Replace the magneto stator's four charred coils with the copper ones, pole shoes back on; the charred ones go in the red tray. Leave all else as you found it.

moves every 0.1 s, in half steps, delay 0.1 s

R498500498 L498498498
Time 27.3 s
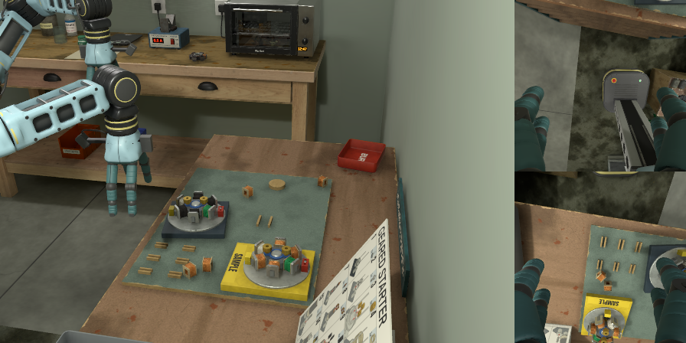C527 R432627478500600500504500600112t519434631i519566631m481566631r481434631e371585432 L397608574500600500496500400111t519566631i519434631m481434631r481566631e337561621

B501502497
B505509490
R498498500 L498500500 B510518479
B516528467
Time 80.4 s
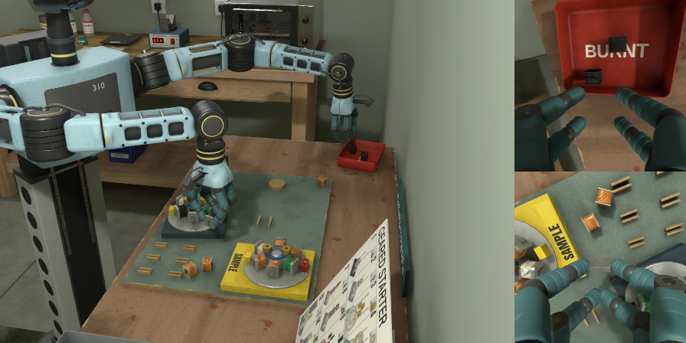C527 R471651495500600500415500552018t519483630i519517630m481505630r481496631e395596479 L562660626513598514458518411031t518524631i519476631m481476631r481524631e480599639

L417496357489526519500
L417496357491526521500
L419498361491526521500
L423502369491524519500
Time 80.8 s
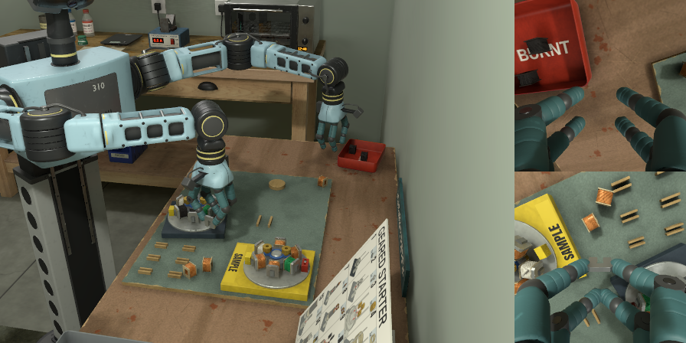C527 R471651495500600500415500552018t519483630i519517630m481505630r481496631e395596479 L547659599504600507442508419032t518524631i519476631m481475631r481525631e481598637

L435512390493518514500
L451522419495512510500
L469524450
L482516475
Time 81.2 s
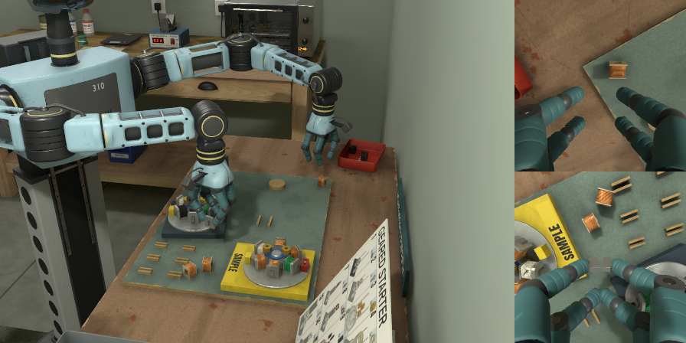C527 R471651495500600500415500552018t519483630i519517630m481505630r481496631e395596479 L538660583498600504434502425032t518524631i519476631m481475631r481525631e483598633

hold
hold
hold
hold
hold
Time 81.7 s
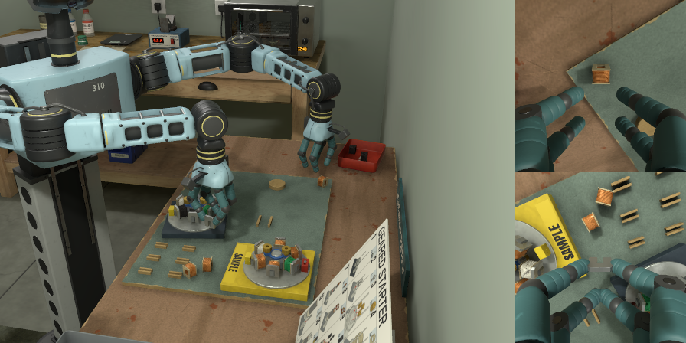C527 R471651495500600500415500552018t519483630i519517630m481505630r481496631e395596479 L536662580496600503433500426032t518524631i519476631m481475631r481525631e483598632

hold
L498500502
hold
hold
L498498500
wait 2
L498518496
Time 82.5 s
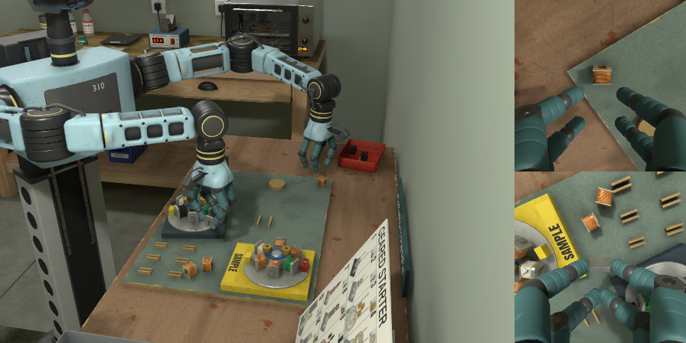C527 R471651495500600500415500552018t519483630i519517630m481505630r481496631e395596479 L536663580496600503433500426032t518524631i519476631m481475631r481525631e484598632

L499536492
L499550492e509504477
L498548496t500495500i500505500m500505500r500495500e507508484
L498530498e505504488
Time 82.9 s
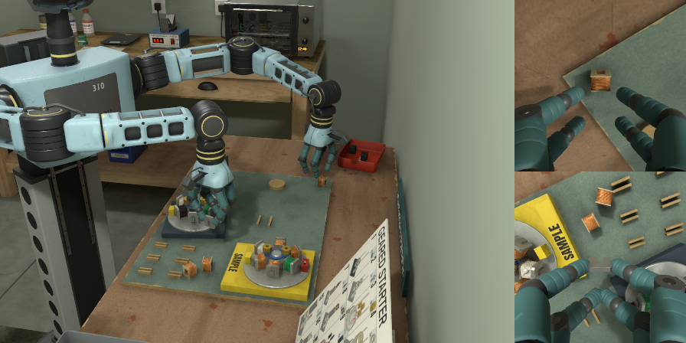C527 R471651495500600500415500552018t519483630i519517630m481505630r481496631e395596479 L536668579496600504433500426032t518524631i519476631m481475631r481525631e484599630

L496516500t500495500m500505500r500495500
Lt500495500i500505500m500505500r500495500
Rt500528486 Lt500495500i500505500m500505500r500495500
Lt500497500i500502500m500505500r500495500
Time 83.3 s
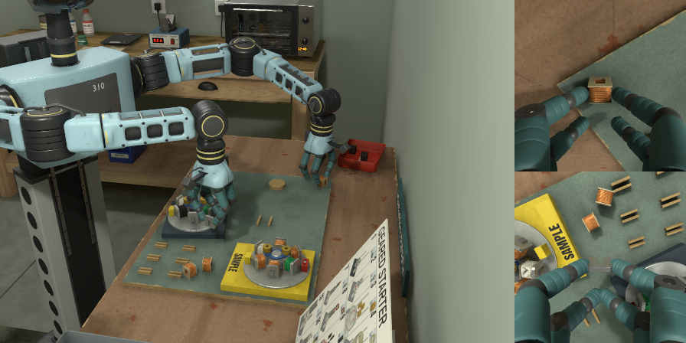C527 R471651495500600500415500552018t519483630i519517630m481505630r481496631e395596479 L536672579496600503433500426022t518519631i519480631m481480631r481520631e485600629

Lt500500499i500499500m500505500r500495500
Lm500505500r500495500
Lm500505500r500495500
Lm500505500r500495500
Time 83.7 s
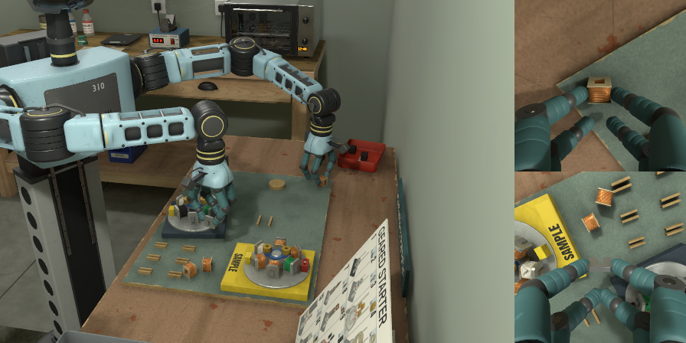C527 R471651495500600500415500552018t519483630i519517630m481505630r481496631e395596479 L536672578496600503433500426022t518518631i519480631m481486631r481514631e485600629

Lm500505500r500495500
Lt500501500m500505500r500495500
Lm500505500r500495500
Lt501500500i500502499m500501499r500498499
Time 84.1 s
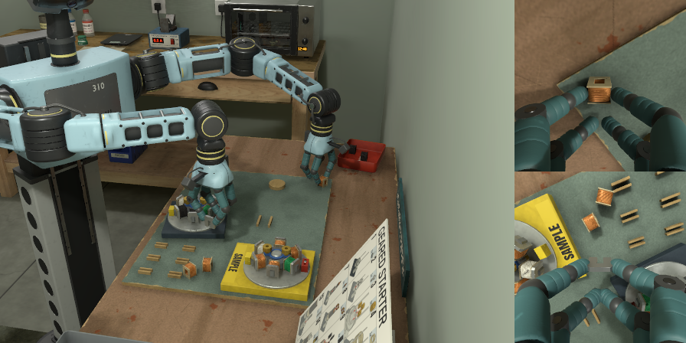C527 R471651495500600500415500552018t519483630i519517630m481505630r481496631e395596479 L536672579496600503433500426022t518518631i519480631m481492631r481508631e485600629

Lt500487495i500521492m500518490r500482490
Lt500475488i500537479m500532476r500467475
Lt500469482i500544469m500540465r500460464
hold
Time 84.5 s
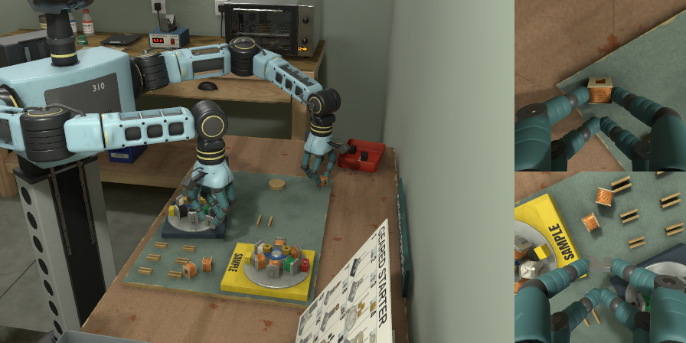C527 R471651495500600500415500552018t519483630i519517630m481505630r481496631e395596479 L536672579496600503433500426017t518516630i519483630m481495630r481505630e485600629

L496494500t500471484
L496476500i500543469r500462466
L496450500t500472485
L494414498
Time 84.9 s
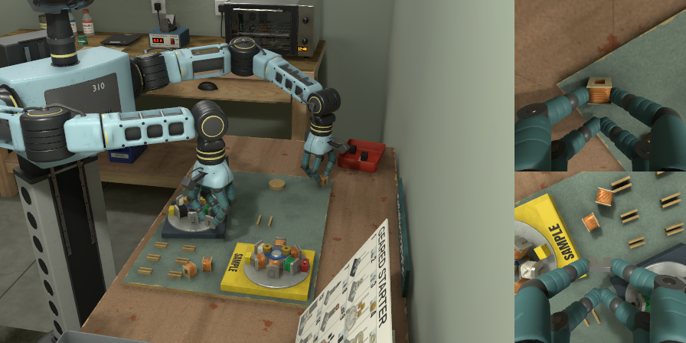C527 R471651495500600500415500552018t519483630i519517630m481505630r481496631e395596479 L536671579496600503433500426016t518515629i519483630m481495629r481505630e484600629

L484388497502502500500
L447394485502514500500
L404422474502528500500
L367458465500540500500
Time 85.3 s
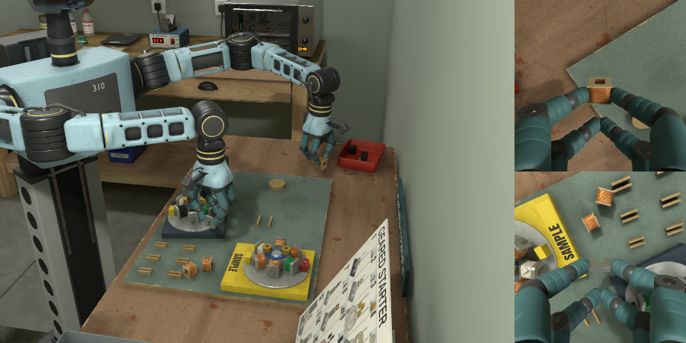C527 R471651495500600500415500552018t519483630i519517630m481505630r481496631e395596479 L534656578497600504432500427016t519515629i519483630m481495629r481505630e483596632

L349482460500546502500
L343494458500548502500
L341498458500550502500e493494511
Ri501457468 L341500456500550502500
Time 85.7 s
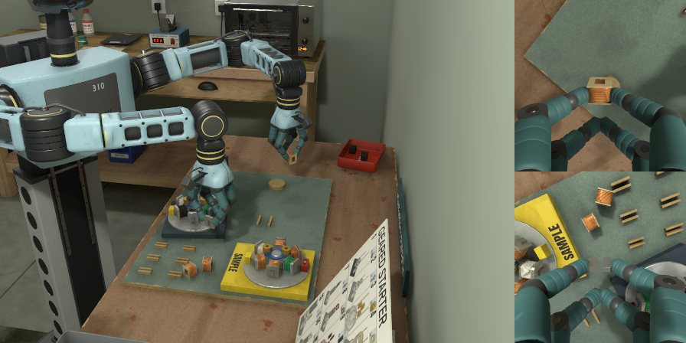C527 R471651495500600500415500552018t519483630i519517630m481505630r481496631e395596479 L511651572499600505416501446016t519515629i519483630m481495629r481505630e480597639

L341500456500550504500
L341500456500548504500
L343500454500548504500
L343502454500548504500
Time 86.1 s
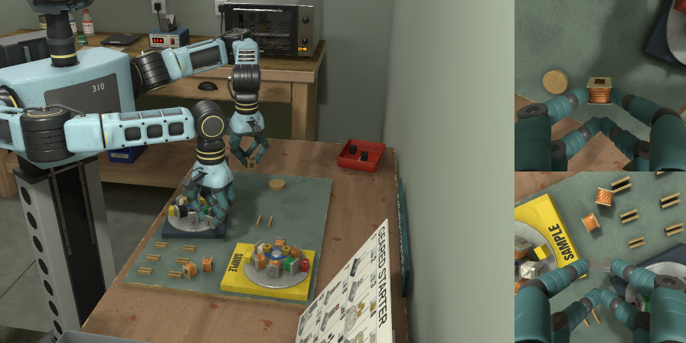C527 R471651495500600500415500552018t519483630i519517630m481505630r481496631e395596479 L485651564500600505404501472016t519515629i519483630m481495629r481505630e480595638

L351512454500546504500e525468420
L385540459500536502500e523480418
L426568465500522502500e519496423
L462578472
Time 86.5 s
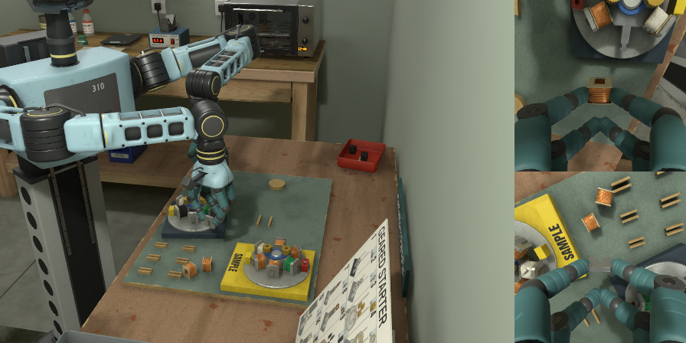C527 R471651495500600500415500552018t519483630i519517630m481505630r481496631e395596479 L461653557501600506400501498016t519515629i519483630m481495629r481505630e484590626

L483566481
L493540488
hold
hold
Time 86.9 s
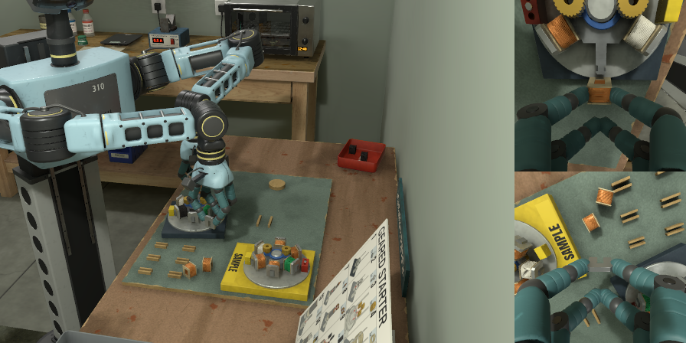C527 R471652495500600500415500552018t519483630i519517630m481505630r481496631e395596479 L457664553501600506400500502016t519515629i519483630m481495629r481505630e486592617

hold
Li500543467
hold
L496500496496502496500
L496500494494504494500
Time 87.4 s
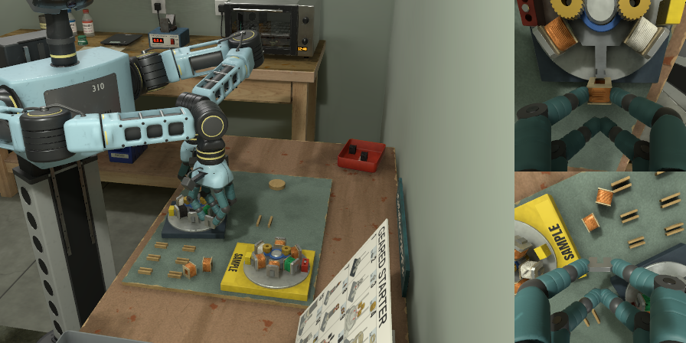C527 R471651495500600500415500552018t519483630i519517630m481505630r481496631e395596479 L456665553500600506400500502016t519515629i519483630m481495629r481505630e486592617

L495500490
L495500488498502496500
L497502486
L497502486
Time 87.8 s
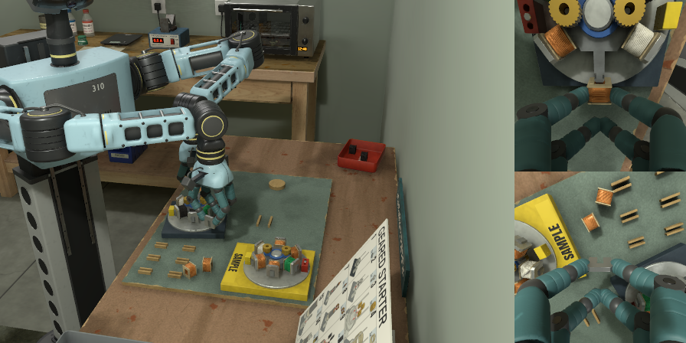C527 R471651495500600500415500552018t519483630i519517630m481505630r481496631e395596479 L456665551503600503400503504016t519515629i519483630m481495629r481505630e486592617

L497502486
L495500486
L497500486
L497500486
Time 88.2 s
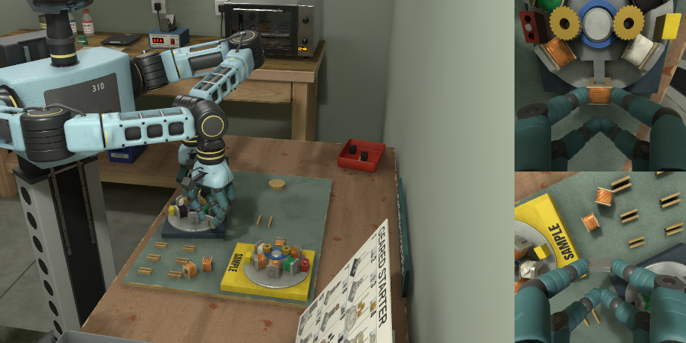C527 R471651495500600500415500552018t519483630i519517630m481505630r481496631e395596479 L456665549503600503400503504016t519515629i519483630m481495629r481505630e487592614

L497500486
L495498486
L495498486
L497498486
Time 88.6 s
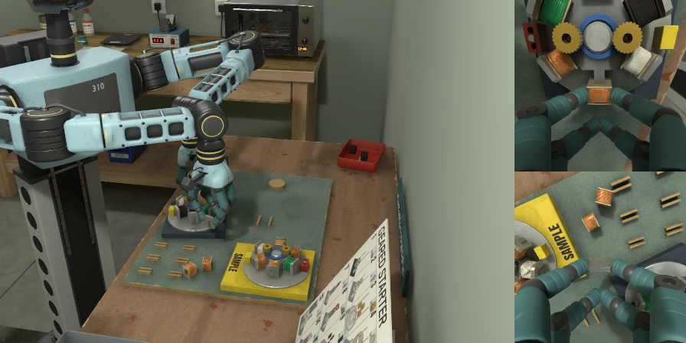C527 R471651495500600500415500552018t519483630i519517630m481505630r481496631e395596479 L456665547503600503400503504016t518515629i519483630m481495629r481505630e487591611

L497498486
L497498486
L495498486
L497500486
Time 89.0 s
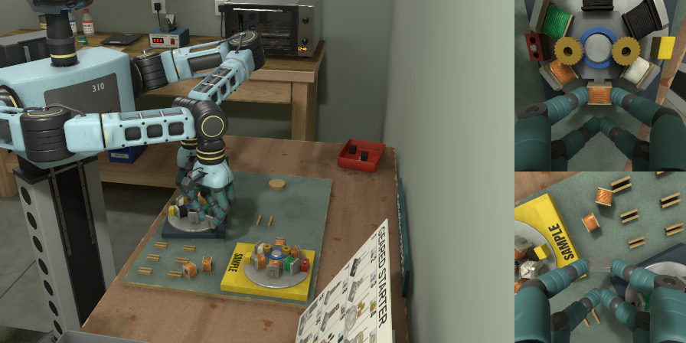C527 R471651495500600500415500552018t519483630i519517630m481505630r481496631e395596479 L456665545503600503400503504016t518515629i519483630m481495629r481505630e487591609

hold
hold
L496498494
hold
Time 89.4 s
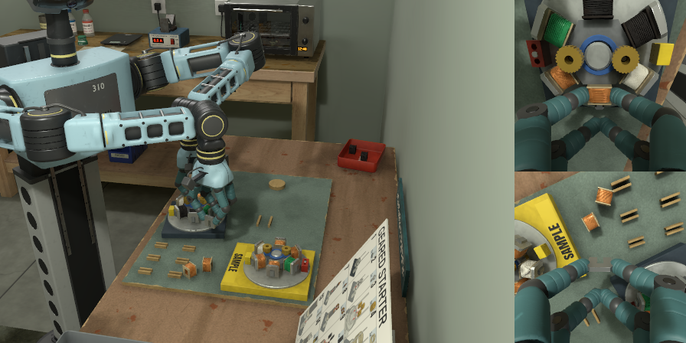C527 R471651495500600500415500552018t519483630i519517630m481505630r481496631e395596479 L456665544503600503400503504016t518515629i519483630m481495629r481505630e487591608

hold
L496498500t500479490i500536478m500531477r500468476
L496498502t500493498i500514495m500512494r500488494
L496498504t500501500i500499500m500499500r500501500
Lt500503500i500497500m500497500r500503500
